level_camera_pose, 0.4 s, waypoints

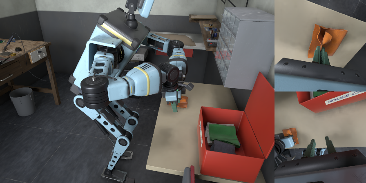R 182 530 803, 26 95 19, -16 24 -96, 34. L 251 638 1038, 22 92 34, 20 -38 90, 3. Base. Camera 672, 0 49 87, 100 0 0
R546632451526595519484524404034 L563660510522592534520462590003 B500500500

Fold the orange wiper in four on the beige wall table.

L563660509522592534520462590026
